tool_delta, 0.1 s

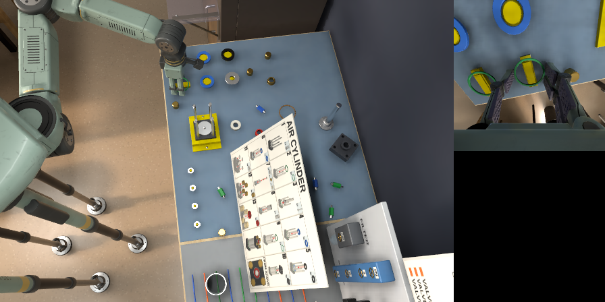R -133 1093 618, 0 100 0, -12 0 -99, 56. Base. Camera 1938, 2 95 33, 100 -2 0

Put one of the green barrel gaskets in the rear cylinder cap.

R500500500500500500492
